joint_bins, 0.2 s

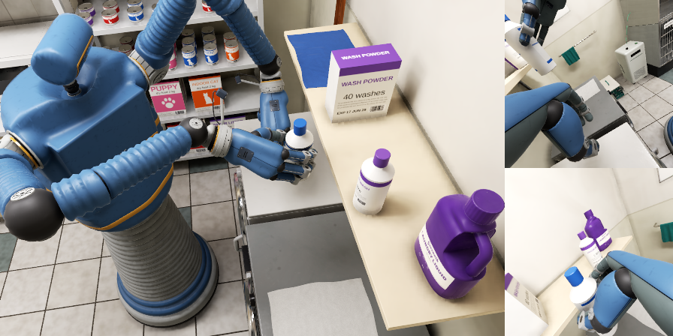R joints 114 12 78 103 44 52 -24, 699 265 1420, 22 83 -51, 96 -26 0, 70, tips 26 26 198, 36 121 200, 6 123 200, -22 118 193. L joints 149 5 -35 127 -100 51 34, 487 413 1157, 0 0 -100, -71 71 0, 52, tips 26 -36 198, 37 -114 200, 7 -114 199, -22 -114 194. Torso joints 437. Camera 1086 -393 2253, -42 48 -77, 80 60 -5

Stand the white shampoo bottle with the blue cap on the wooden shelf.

137 121 132 111 149 123 112 92 128 128 128 128 128 128 128 128 128 128 128 128 128 128 128 128 128 128 128 87 128 128 128 128 128 128 128 128 128 128 128 128 128
